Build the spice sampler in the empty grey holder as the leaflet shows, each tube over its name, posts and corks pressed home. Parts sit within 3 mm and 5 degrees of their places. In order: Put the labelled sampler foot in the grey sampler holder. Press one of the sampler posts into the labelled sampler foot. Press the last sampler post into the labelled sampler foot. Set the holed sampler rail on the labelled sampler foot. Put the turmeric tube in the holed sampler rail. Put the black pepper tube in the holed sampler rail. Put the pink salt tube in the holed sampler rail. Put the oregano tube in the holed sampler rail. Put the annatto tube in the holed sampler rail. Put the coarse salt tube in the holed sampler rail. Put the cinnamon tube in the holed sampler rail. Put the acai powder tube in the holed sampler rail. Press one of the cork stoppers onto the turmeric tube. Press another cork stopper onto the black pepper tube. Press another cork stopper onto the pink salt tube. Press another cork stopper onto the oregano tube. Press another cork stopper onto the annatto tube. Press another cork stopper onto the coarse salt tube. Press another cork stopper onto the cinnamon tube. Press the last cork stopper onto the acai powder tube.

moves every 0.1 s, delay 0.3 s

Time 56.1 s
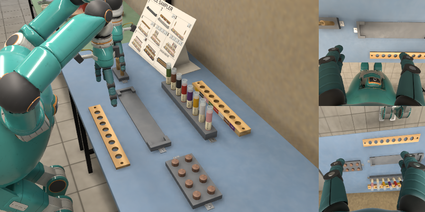C536 R462640471501600500463501593126t500425646i512574647m488574647e423604411 L458659555499600500537501407126t500575645i512426647m488426647e414613612

hold
R499497500e495494502 L500496500e503504501
R499489500e486481505 L499488500e508506502
R499480500500500499500e480469507 L499479500500500499500e509502501
R499474500e479464509 L499474499e507496498
R499474500e480464511 L499474500e506494496
R500477500e484467510 L500478500e504494496
R501484501e492472505 L501485500e503494497
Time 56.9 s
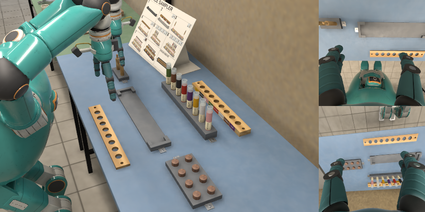C536 R461632470502600500463501593126t500425646i512574647m488574647e415592414 L458650555500600500537500407126t500575645i512426647m488426647e417614612

R503495501500500501500e499481502 L502496500500500501500e503501498
L502502501e503505500
hold
hold
hold
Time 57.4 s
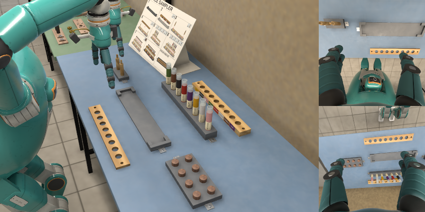C536 R462625471500600499463501593126t500425646i512574647m488574647e412579417 L458644555499600500537501407126t500575645i512426647m488426647e419613611

R500499500
B501498497
B504493489
B509486478
B512480468
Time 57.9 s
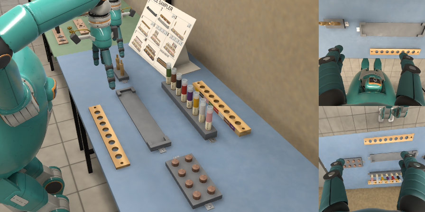C536 R462625470501600499463501593126t500425646i512574647m488574647e412579417 L458644555499600501537501407126t500575645i512426647m488426647e419613611

B515475460
B517470454
B519467449
B520465446
B521465444
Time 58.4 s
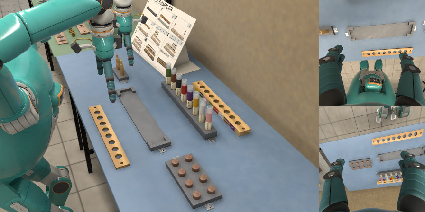C536 R466625452501600499473501596126t500425646i512574647m488574647e410579407 L471644537499600501526501404126t500575645i512426647m488426647e435613599

B520465445
B519467447
B518469452
B515474459
B512479467
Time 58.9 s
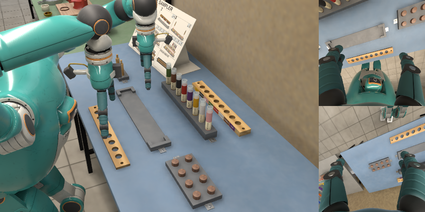C536 R469625413500600499496501600126t500425646i512574647m488574647e403579379 L493644494499600501504501400126t500575645i512426647m488426647e474613560

B509485475
B506491485
hold
hold
hold
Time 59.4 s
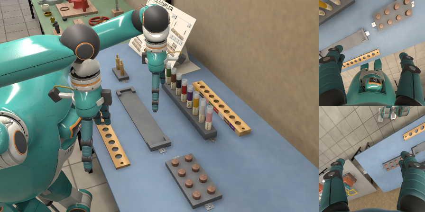C536 R466625393500600500507500600126t500425646i512574647m488574647e397579367 L499644471500600501493501400126t500575645i512426647m488426647e488613539

hold
hold
hold
L500500500
hold
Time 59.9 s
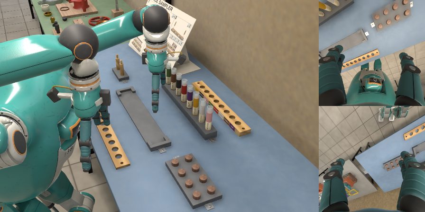C536 R466625394500600499507501600126t500425646i512574647m488574647e397579368 L499644471500600501493501400126t500575645i512426647m488426647e488613539

hold
L507504508500495500500t500498500i500502500m500502500e498498510
L514508516500489500500t500490500i500510500m500510500e495493519
L519510522500484500500t500488500i500512500m500512500e493491523
L521510525500482500500t500489500i500511500m500511500e493493523
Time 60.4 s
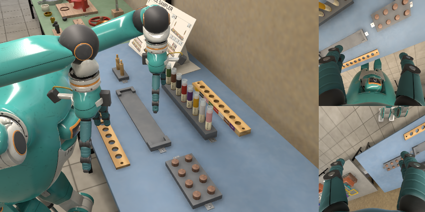C536 R466625393500600499507501600126t500425646i512574647m488574647e397579367 L500645472500600501496501400126t500575646i512426647m488426647e488612540

L523512526500482500500t500492500i500511500m500511500e496501521
L523512525500482500500t500494500i500511500m500511500
L523513525500481500500t500494500i500511500m500511500
L523512526500481499500t500494500i500511500m500511500
L522512526500482499500t500493500i500504500m500504500
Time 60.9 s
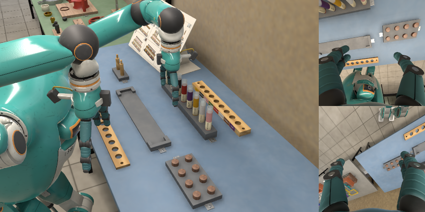C536 R466625393500600499507501600126t500425646i512574647m488574647e397579367 L511651486499600501528501404098t500559646i512444647m488444647e485611552

L522512526500482500500t500493500i500504500m500504500
L523512526500482500500t500492500i500503500m500503500
L523512526500482500500t500495500i500508499m500508499
L522512526500482500500t500500499i500502500m500502500
L522512526500481500500t500500499i500501500m500501500
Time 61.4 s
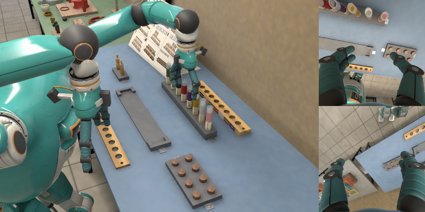C536 R466625394500600499507501600126t500425646i512574647m488574647e397579367 L524658500499600500559501420079t500550646i512453647m488453647e484615560

L523512526500481499500t500499499i500497500m500497500
L523512526500482499500t500498500i500498500m500498500
L522512525500482500500
L522512526501481500500
L522512526501482500500
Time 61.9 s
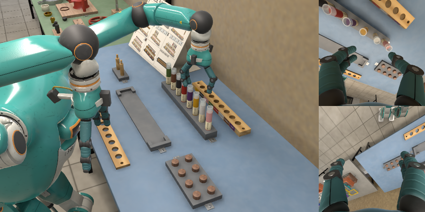C536 R466625394500600499507501600126t500425646i512574647m488574647e397579367 L535664515499600500583500445074t500547645i512456647m488456647e483619565

L523512525500482499500
L523513525500482499500
L522514526500482500500
L521514524500482500500
L519516522500481499500
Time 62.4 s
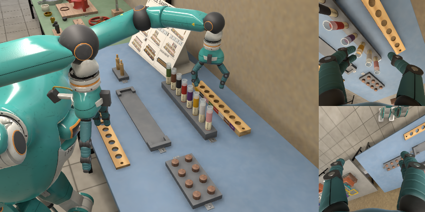C536 R466625394500600499507501600126t500425646i512574647m488574647e397579367 L547671529499600500597501477074t500547645i512455647m488455647e484623565

L517519519500481499500
L514522516500482500500
L511525512500482500500
L508526509500482500500
L505525506500483499500
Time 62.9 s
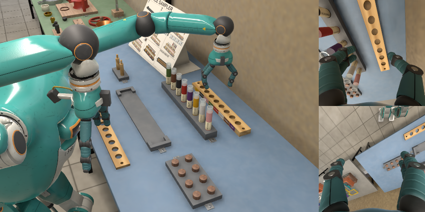C536 R466625394500600499507501600126t500425646i512574647m488574647e397579367 L557681541499600499599501512074t500547645i512455647m488455647e486629562

L503523504500486499500
L502517502500491500500
L501509500500495500500
hold
L500501500
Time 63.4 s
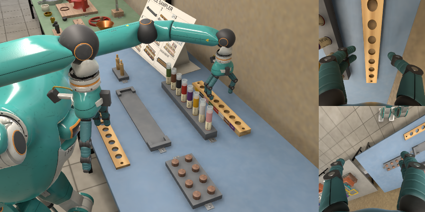C536 R466625394500600499507501600126t500425646i512574647m488574647e397579367 L560693544500600500592500539074t500547645i512455647m488455647e487635562

hold
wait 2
L499509501
L499519502500501501500
L499522502
L500519501t500496500i500504500m500504500
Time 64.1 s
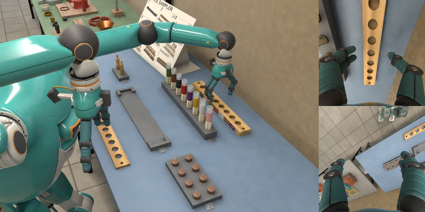C536 R466625393500600499507501600126t500425646i512574647m488574647e397579367 L560694544500600500591500541074t500547645i512455647m488455647e487636562

L500516500t500495500i500505500m500505500
L500514500t500495500
L500509500t500495500i500505500m500505500
Lt500495500i500505500m500505500
Lt500495500i500505500m500505500
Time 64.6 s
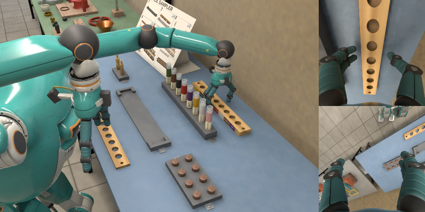C536 R466625393500600499507501600126t500425646i512574647m488574647e397579367 L559705545499600500592501540068t500543645i512458647m488458647e488641562

Lt500495500i500505500m500505500
Lt500495500i500505500m500505500
Lt500495500i500505500m500505500
Lt500495500i500505500m500505500
Lt500495500i500505500m500505500
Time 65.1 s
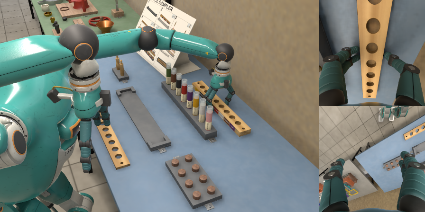C536 R466625394500600499507501600126t500425646i512574647m488574647e397579367 L559706545499600500592501540054t500536645i512465647m488465647e488641562

Lt500499500i500501500m500501500
Lt500486497i500511498m500511498
Lt500473491i500521494m500521494
Lt500464484i500529490m500529490
hold
Lt500464484i500530490m500530490
L500497500t500465485
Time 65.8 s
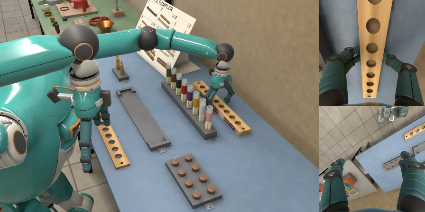C536 R466625394500600499507501600126t500425646i512574647m488574647e397579367 L559706545499600500592501540044t500530645i512469647m488469647e488641562

L500485500
L499471500
L496457499
L492450499
L487446498
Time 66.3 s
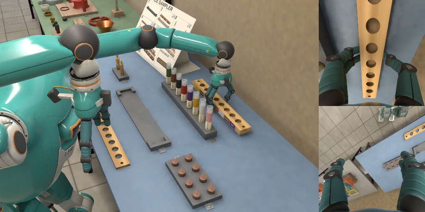C536 R466625394500600499507501600126t500425646i512574647m488574647e397579367 L559700545499600500592501540043t500530645i512469646m488469646e487638562

L481449497
L472455495
L463463494
L455475493
Re500501500 L450486491e475487531
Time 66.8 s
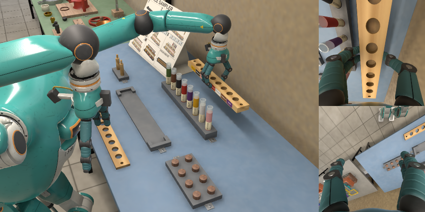C536 R466625393500600499507501600126t500425646i512574647m488574647e397579367 L550674543500600500592501540043t500530645i512469646m488469646e482625570

L448498491
L447506491
L447512491
L449516491
L450519490
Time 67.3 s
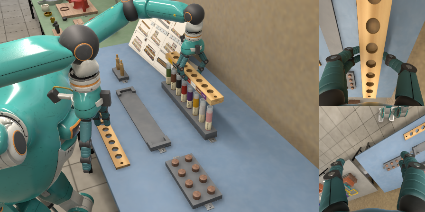C536 R466625393500600499507501600126t500425646i512574647m488574647e397579367 L524668538500600500592500540043t500530645i512469646m488469646e468619586

L450521491
L452523491
L454526492e485500511
L458531492
L464535493
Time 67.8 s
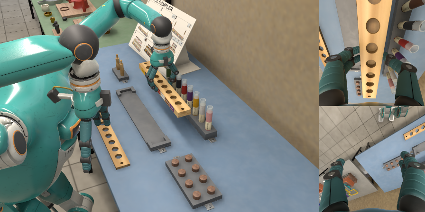C536 R466625394500600499507501600126t500425646i512574647m488574647e397579367 L497678532500600500592500540043t500530645i512469646m488469646e457620595

L475533495
L486526497
L494516499
L498509500
hold
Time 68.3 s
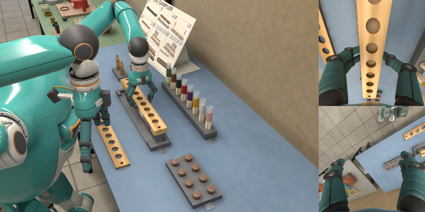C536 R466625394500600499507501600126t500425646i512574647m488574647e397579367 L480695529499600500592501540043t500530645i512469646m488469646e455624597

hold
hold
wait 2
L501504501499500505500
L502508501498499510500
L501508501498499508500
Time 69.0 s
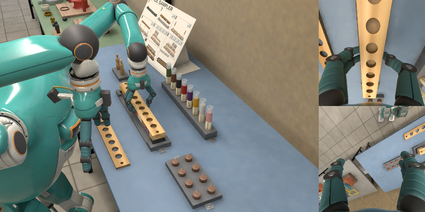C536 R466625394500600499507501600126t500425646i512574647m488574647e397579367 L480697529499600500592501540043t500530645i512469646m488469646e456625598

L500506500499500503500
L500503499
L501502498
L501502499499500499500
L500503500498500499500
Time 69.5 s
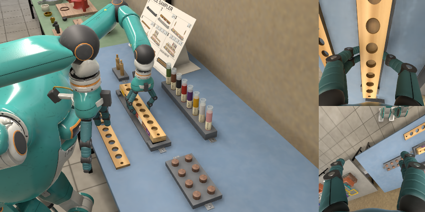C536 R466625394500600499507501600126t500425646i512574647m488574647e397579367 L480701529489599497591511541043t500530645i512469646m488469646e457627597

L501502501
L502501501
L501502500501500497500
L499503500503500494500
L499505500503500493500
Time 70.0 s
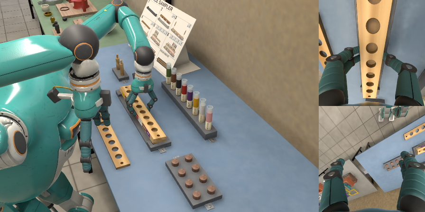C536 R466625394500600499507501600126t500425646i512574647m488574647e397579367 L480702529490599495591511540043t500530645i512469646m488469646e456627598

L499506499502500495500
L499504500
L499502500500500499500
hold
L500500500
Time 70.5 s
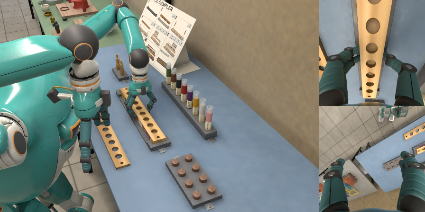C536 R466625393500600499507501600126t500425646i512574647m488574647e397579367 L480705529498600500591502540043t500530645i512469646m488469646e457628597

Lt500473490i500523493m500523493
Lt500491498i500508499m500508499
Lt500501500i500499500m500499500
Lt500502500i500498500m500498500
L500500500t500503500i500497500m500497500
Lt500503500i500496500m500496500
L500498500t500508500i500493500m500493500
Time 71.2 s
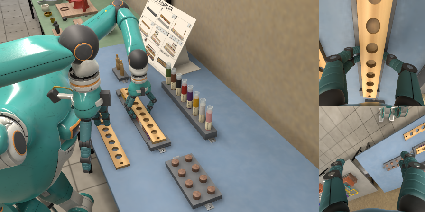C536 R466625394500600499507501600126t500425646i512574647m488574647e397579367 L480705529499600499591501541048t500532645i512467647m488467647e457628597

L500490500i500495500m500495500
L500481500t500505500
L500478500e495488500
L500481500
L500489501
hold
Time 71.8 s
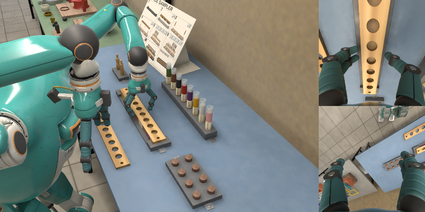C536 R466625394500600499507501600126t500425646i512574647m488574647e397579367 L480699529499600499591501541061t500540645i512461647m488461647e455625598

L500500500
hold
B500500501
B498497509
B496490523
B493483540
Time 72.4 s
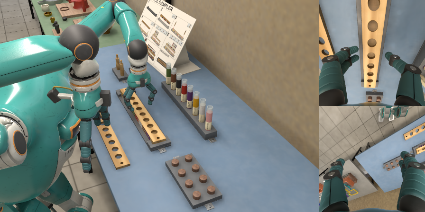C536 R466625394500600499507501600126t500425646i512574647m488574647e397579367 L480695529499600499591501541062t500540645i512461647m488461647e454623598

B491478553
B489475562
B488473566
B489472567
B490474563
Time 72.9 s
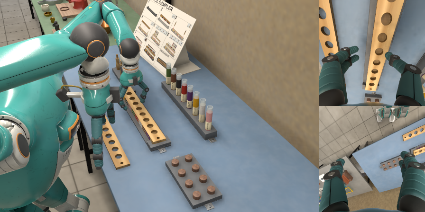C536 R472625397500600499494501600126t500425646i512574647m488574647e410579361 L468695533499600499585501552062t500540645i512461647m488461647e430623598

B491479553
B493484539
B496490524
hold
hold
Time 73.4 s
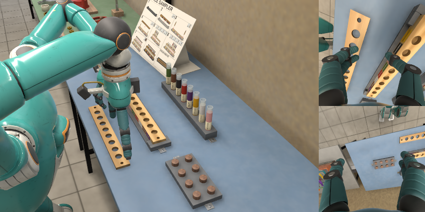C536 R482625404500600499471501596126t500425646i512574647m488574647e428579355 L447695536499600499571501570062t500540645i512461647m488461647e397623591

hold
hold
hold
hold
hold
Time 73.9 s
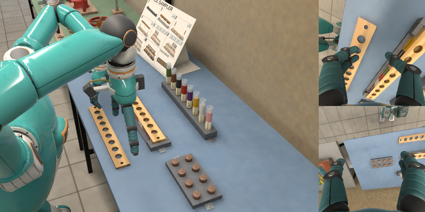C536 R483625406501600499469501595126t500425646i512574647m488574647e429579355 L444695536499600499569501572062t500540645i512461647m488461647e395623590

hold
L501492509500504500500t500494501i500506500m500506500
L503485520500508500500t500488501i500512500m500512500
L506482534500509500500t500488500i500512500m500512500
L508483546501508500500t500498500i500501500m500501500
